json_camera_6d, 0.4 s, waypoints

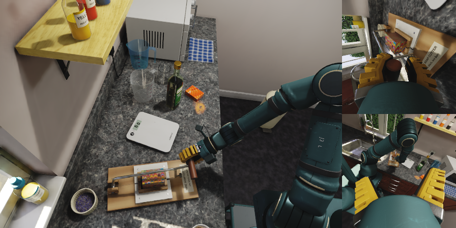R 666 -67 518, -96 24 13, -21 -96 20, 87. L 58 176 774, -81 53 24, 50 43 75, 31. Camera 1773, 7 -58 -81
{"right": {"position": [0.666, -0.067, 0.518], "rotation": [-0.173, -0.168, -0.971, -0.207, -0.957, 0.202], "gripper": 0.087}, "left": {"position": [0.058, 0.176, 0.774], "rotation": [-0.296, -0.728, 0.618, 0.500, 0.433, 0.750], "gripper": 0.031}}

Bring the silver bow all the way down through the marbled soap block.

{"right": {"position": [0.666, -0.068, 0.518], "rotation": [-0.172, -0.169, -0.971, -0.207, -0.957, 0.203], "gripper": 0.087}, "left": {"position": [0.066, 0.193, 0.803], "rotation": [-0.295, -0.730, 0.617, 0.507, 0.427, 0.749], "gripper": 0.040}}
